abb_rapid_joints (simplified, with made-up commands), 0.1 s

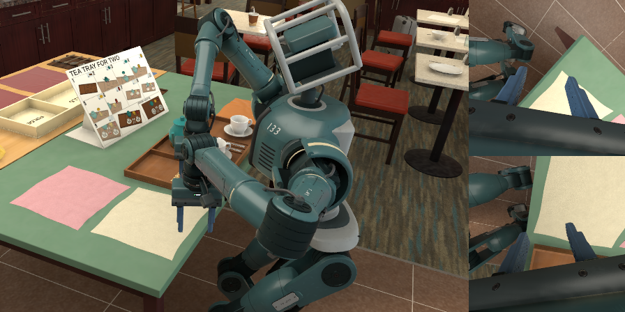R joints 138 4 -118 112 -47 58 172, 316 25 151, 1 0 -100, 100 0 1, 55. L joints 127 64 -112 134 -71 87 -24, 315 231 151, 0 0 -100, 100 0 0, 58. Torso joints 326. Base. Camera 350 1046 810, -12 -86 -49, -99 9 8
T_ROB_R: MoveAbsJ [138.1,4.1,-118.3,112.0,-46.6,57.9,172.3], v10, fine, tool0;
T_ROB_R: g_MoveTo 54.5;
T_ROB_L: MoveAbsJ [126.6,63.7,-112.4,133.7,-71.1,87.2,-23.6], v10, fine, tool0;
T_ROB_L: g_MoveTo 57.8;
Set_torso [326.4];
Set_base [0.0,0.0,0.0];

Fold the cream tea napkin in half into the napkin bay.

Set_base [21.1,16.2,-6.9];
